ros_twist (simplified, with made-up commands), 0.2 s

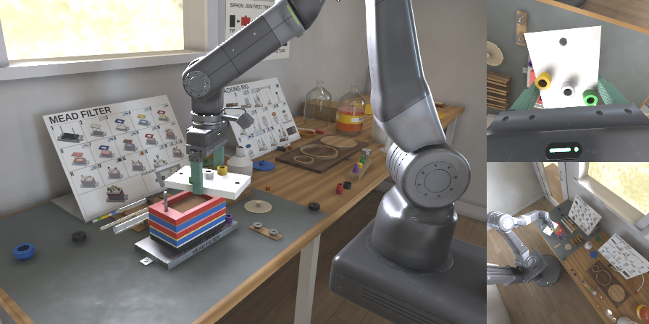R 448 186 186, -1 0 -100, -33 94 0, 95. Base. Camera -87 732 522, 58 -73 -36, -77 -63 3

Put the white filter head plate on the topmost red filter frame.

twist: {linear: {x: 0.093, y: -0.009, z: 0.020}, angular: {x: 0.01, y: -0.03, z: 1.99}}
gripper: {position: 0.082}
cmd_vel: {linear: {x: 0.000, y: 0.000}, angular: {z: 0.00}}
